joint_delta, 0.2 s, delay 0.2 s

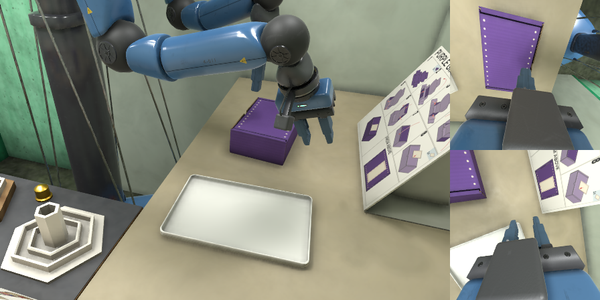R joints 8 12 95 22 -87 -92, 584 -205 158, 37 33 -87, 93 -13 35, 34. L joints -28 7 106 5 -112 -67, 418 16 157, -2 -7 -100, -99 12 2, 0. Torso joints 761. Base. Camera 546 -811 483, -20 82 -54, 96 26 4

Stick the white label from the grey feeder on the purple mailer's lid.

R635455538532578355500 L513531474509500492500 B500500500
